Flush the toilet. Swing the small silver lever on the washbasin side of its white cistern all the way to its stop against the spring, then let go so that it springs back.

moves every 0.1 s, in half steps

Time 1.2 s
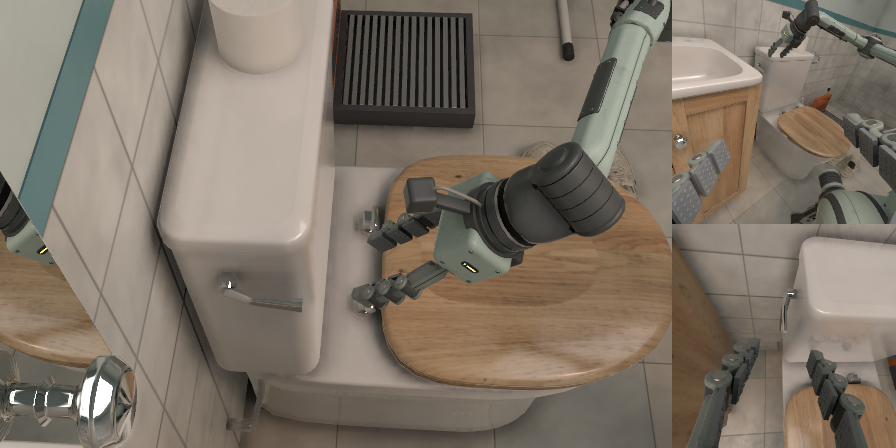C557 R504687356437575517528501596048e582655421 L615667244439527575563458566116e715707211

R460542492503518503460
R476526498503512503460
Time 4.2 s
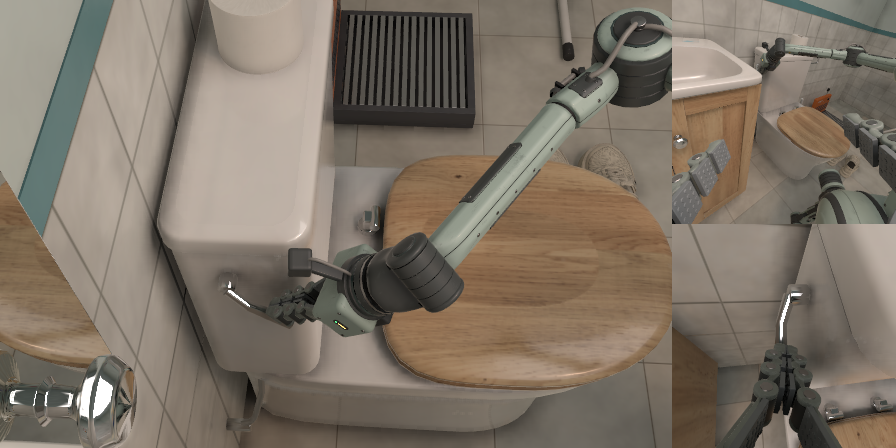C557 R478721362438575523534500594000e574668410 L615667244439527575563458566116e715707211

R524450497
R539426491500500500540
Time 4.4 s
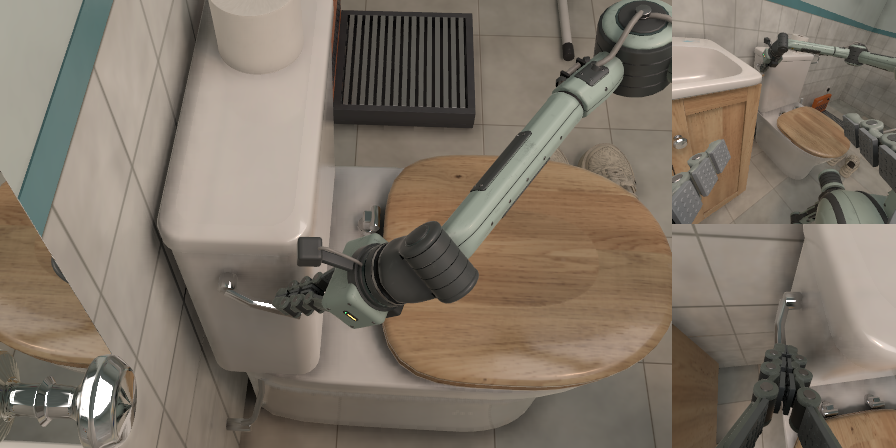C557 R481713362437574523534500594000e575666412 L615667244439527575563458566116e715707211

R549428486498500499540
R554428483500500500540
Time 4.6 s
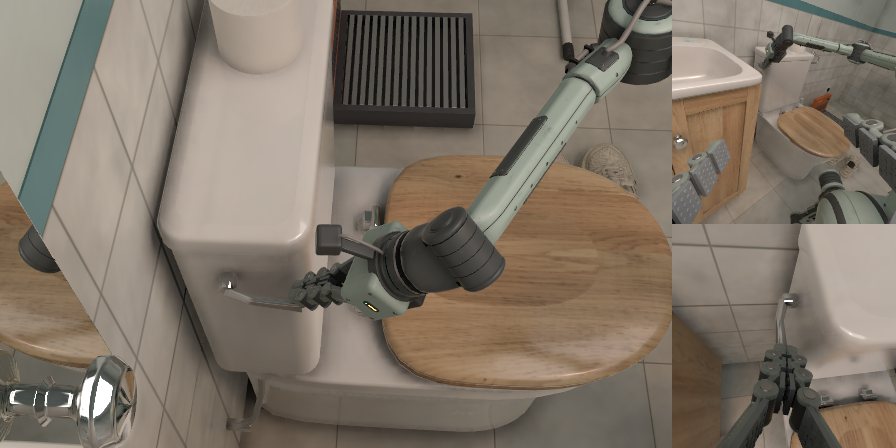C557 R487706360437574523534500594000e576663414 L615667244439527575563458566116e715707211

R557422480500500500540
R558426478501500498540
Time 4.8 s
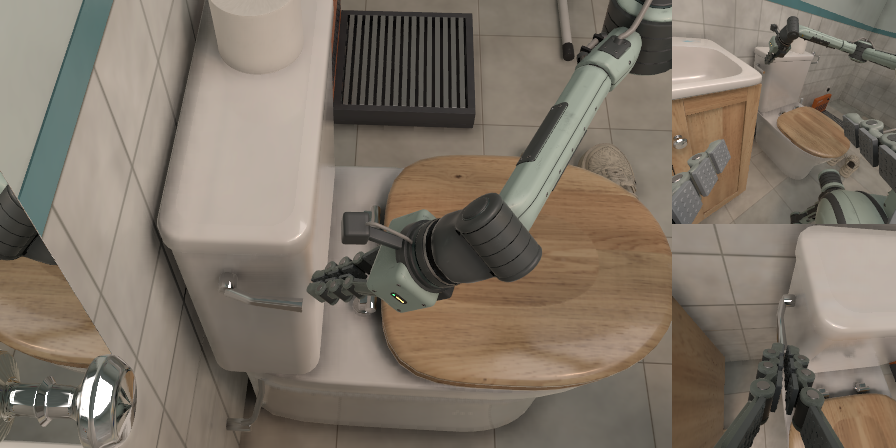C557 R493697358437574523534500594008e577661415 L615667244439527575563458566116e715707211

R554432480501500498540
R550440482498502499540
